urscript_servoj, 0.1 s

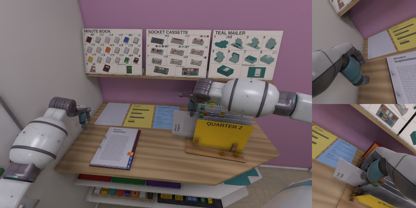R joints 66 77 -66 109 44 -73 76, 639 -530 213, 0 0 -100, 79 -62 0, 0, tips 22 49 152, 34 66 154, 10 67 153. L joints 60 14 -37 72 25 -69 19, 896 64 157, 6 -2 -100, -98 20 -6, 52, tips 21 -22 153, 30 -94 154, 6 -94 154. Torso joints 555. Base. Head -26 34. Camera 126 -39 734, 75 -36 -56, -44 -90 0
servoj([1.1586, 1.3468, -1.1439, 1.9058, 0.7753, -1.2690, 1.3345]) # right
rq_move(255) # right
set_thumb([0.022, 0.049, 0.152]) # right
set_index([0.034, 0.066, 0.154]) # right
set_middle([0.010, 0.067, 0.153]) # right
servoj([1.0419, 0.2481, -0.6423, 1.2617, 0.4383, -1.2056, 0.3368]) # left
rq_move(144) # left
set_thumb([0.021, -0.022, 0.153]) # left
set_index([0.030, -0.094, 0.154]) # left
set_middle([0.006, -0.094, 0.154]) # left
set_torso([0.555])
set_base([0.000, 0.000, 0.0000])
set_head([-0.4525, 0.5925])

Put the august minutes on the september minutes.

servoj([1.1648, 1.3370, -1.1401, 1.9044, 0.7771, -1.2822, 1.3322]) # right
set_thumb([0.025, 0.074, 0.142]) # right
set_index([0.031, 0.054, 0.149]) # right
set_middle([0.008, 0.056, 0.148]) # right
set_base([0.000, 0.000, -0.0001])
